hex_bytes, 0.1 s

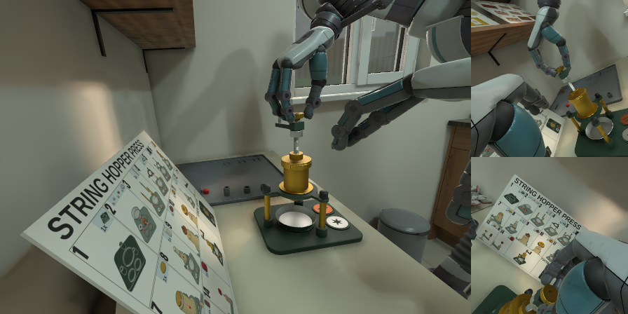R 133 54 469, -1 100 2, -97 0 -26, 28, tips 21 34 153, 34 83 155, 9 83 154. L 198 109 251, -27 89 35, 54 45 -71, 119, tips 21 14 152, 30 -130 154, 6 -130 154. Base. Camera 344, -2 30 95, 100 7 0

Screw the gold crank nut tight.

80080080080C815663C2E80180880D800800800800800800800800800800800800000800800800800800800800800800800800800
